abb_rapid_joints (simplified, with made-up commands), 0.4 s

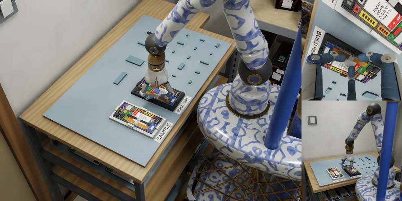R joints -12 16 0 130 0 33 19, 390 76 39, 0 0 -100, 99 -10 0, 31, tips 0 -24 132, 21 12 132, -20 11 133. Torso joints 486. Base. Camera -28 999 1120, 29 -61 -74, -91 -40 -3
MoveAbsJ [-12.4,16.0,0.4,130.3,0.2,33.4,18.6], v10, fine, tool0;
g_MoveTo 30.9;
Set_thumb [0.0,-23.9,132.5];
Set_index [20.8,12.0,132.4];
Set_middle [-19.6,10.9,132.8];
Set_torso [485.7];
Set_base [0.0,0.0,0.0];

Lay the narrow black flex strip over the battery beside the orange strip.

MoveAbsJ [-7.3,16.5,-0.8,128.3,0.8,35.1,11.9], v100, fine, tool0;
g_MoveTo 31.1;
Set_thumb [0.0,-23.9,132.7];
Set_index [20.0,12.0,132.7];
Set_middle [-20.6,11.4,132.9];
